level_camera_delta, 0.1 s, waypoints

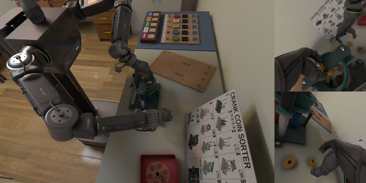R 53 691 326, 0 100 1, 72 -1 70, 57, tips 12 4 104, 19 74 105, 5 74 105, -9 33 55, -18 33 50. L -24 579 505, 5 100 0, -98 5 19, 31, tips 12 -16 104, 21 -60 105, 6 -60 105, -8 -36 47, -18 -35 43. Base. Camera 1556, -8 80 59, 99 10 0

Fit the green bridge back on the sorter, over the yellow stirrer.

R500500500500500500499t500500500i500499500m500500500r500500500l501500499 L500504501500500500486t500482496i499509498m500509497r500501500l501501501 B500500500
